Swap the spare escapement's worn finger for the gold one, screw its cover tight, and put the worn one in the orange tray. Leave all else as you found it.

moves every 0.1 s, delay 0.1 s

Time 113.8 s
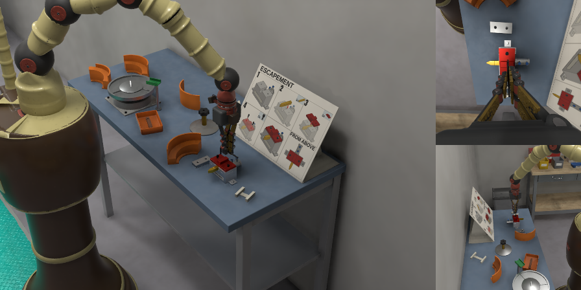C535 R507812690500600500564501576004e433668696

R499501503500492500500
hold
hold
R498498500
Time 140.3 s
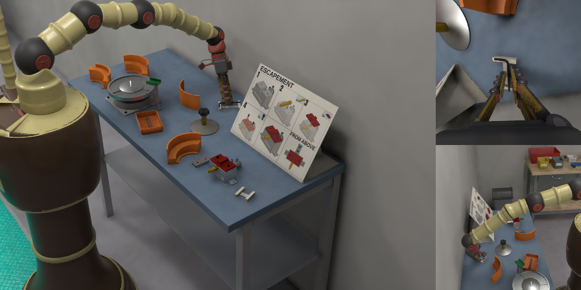C535 R509836812520591464494538592014e426722775

R495480505500500500536
R492472503
R489469497
R485462490
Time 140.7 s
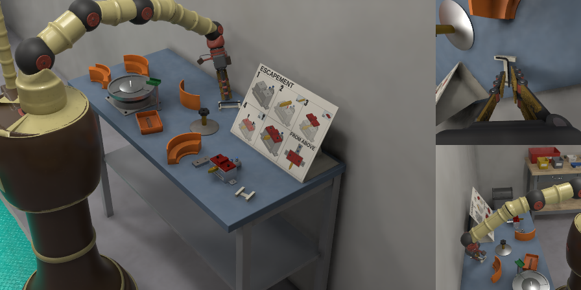C535 R506827814520591464494538592014e423712775

R481457485
R479455484
R480459485
R486469488
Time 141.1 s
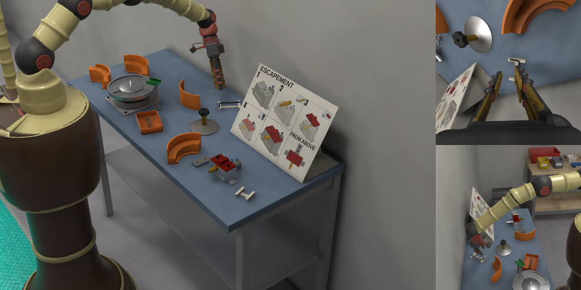C535 R498811809521591465494537593039e417691770

R491480492
R496490495
R498495498
hold
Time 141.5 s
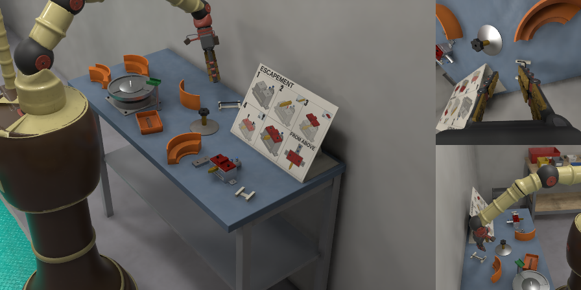C535 R495804806520591464494537593050e415686768

hold
hold
hold
hold
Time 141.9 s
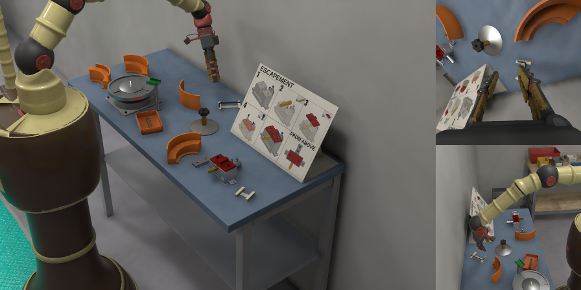C535 R495804806520591464494538592050e415686768

hold
hold
hold
hold
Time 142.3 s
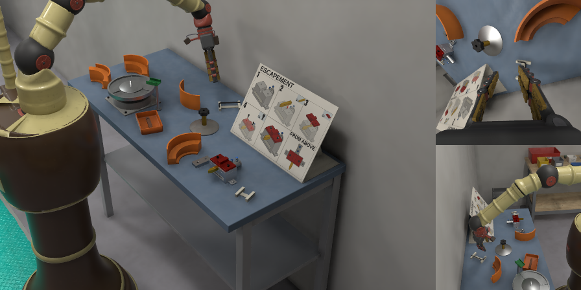C535 R495804806520591464494538592050e415686769

hold
hold
hold
hold
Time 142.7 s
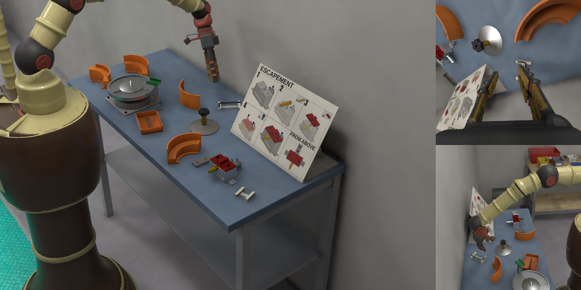C535 R495804806520591464494538592050e415686769

done
